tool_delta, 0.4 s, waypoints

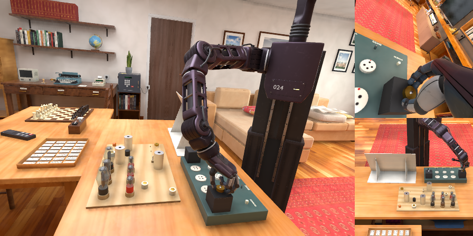R 163 350 492, 0 100 -1, 96 -1 -26, 26, tips 13 18 104, 20 58 105, 6 57 105, -8 34 56, -18 33 50. Base. Camera 1259, 2 28 96, 100 -8 0

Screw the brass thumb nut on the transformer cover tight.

R501498500500501463496t500498500i500494500m499495500r500500499l500500499 B500500500
